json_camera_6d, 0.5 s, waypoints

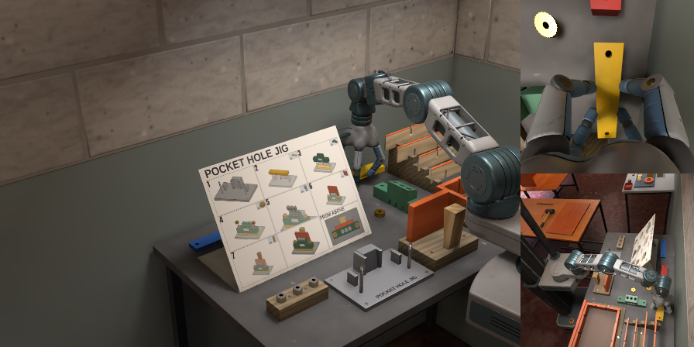R 293 -8 2004, 0 88 48, 19 -47 86, 54, tips 0 -36 156, 39 0 157, 0 37 157, -37 0 157. Base. Camera 926, -4 -90 -44
{"arm": {"position": [0.293, -0.008, 2.004], "rotation": [-0.981, -0.091, 0.171, 0.194, -0.467, 0.863], "gripper": 0.054, "thumb": [0.000, -0.036, 0.156], "index": [0.039, 0.000, 0.157], "middle": [0.000, 0.037, 0.157], "ring": [-0.037, 0.000, 0.157]}, "base": [0.000, 0.000, 0.000]}

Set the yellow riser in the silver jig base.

{"arm": {"position": [0.347, -0.013, 1.816], "rotation": [-0.985, -0.077, 0.153, 0.171, -0.467, 0.867], "gripper": 0.039, "thumb": [0.000, -0.023, 0.153], "index": [0.021, -0.002, 0.151], "middle": [0.000, 0.019, 0.150], "ring": [-0.019, -0.002, 0.151]}, "base": [0.000, 0.000, 0.000]}
